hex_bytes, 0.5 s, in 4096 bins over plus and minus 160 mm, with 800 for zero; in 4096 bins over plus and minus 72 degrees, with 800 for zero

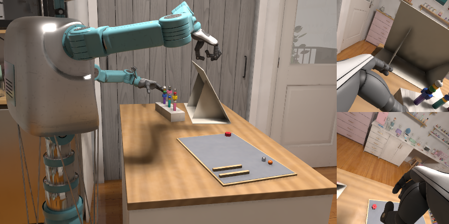R 166 141 1308, 3 99 17, 98 0 -18, 12, tips 18 28 106, 18 66 108, 6 43 74. L -56 369 1757, 48 37 -80, -82 -12 -55, 96, tips 15 12 123, 21 -106 124, 4 -106 125. Base. Camera 463, 0 27 96, 100 -2 0

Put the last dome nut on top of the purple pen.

386BCC734800800800DEB800800800800800800800800800800800800800800800000800800800800800800800800800800800800
